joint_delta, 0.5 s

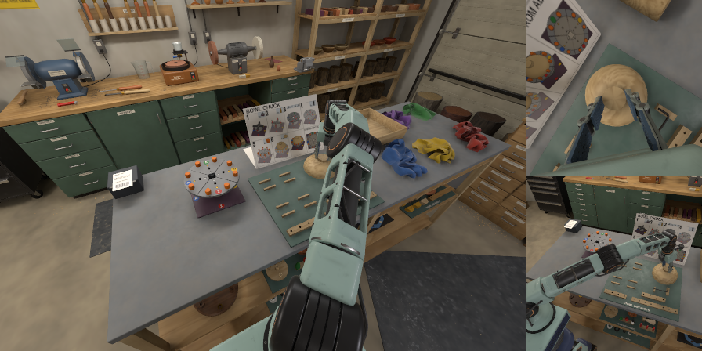R joints 50 73 27 37 -30 59 10, 602 -512 92, 20 -17 -97, -67 -74 0, 48. Torso joints 455. Base. Camera -5 99 716, 66 -31 -68, -43 -90 0

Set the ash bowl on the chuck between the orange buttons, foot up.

R500382521653480486585489 B500500500
